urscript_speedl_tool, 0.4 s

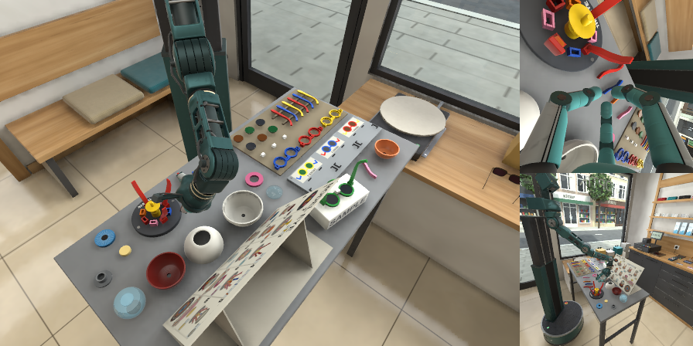R -187 673 520, -35 71 61, 37 -49 79, 18, tips 0 -17 152, 15 9 152, -15 9 152. Base. Camera 759, 1 75 66, 100 -1 0

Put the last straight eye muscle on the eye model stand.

speedl(in_tool([0.014, 0.009, 0.125, 0.29, 0.07, 0.18]), a=5)
rq_move(223)
set_thumb([0.000, 0.000, 0.000])
set_index([0.000, 0.000, 0.000])
set_middle([0.000, 0.000, 0.000])
set_base([0.000, 0.000, 0.000])
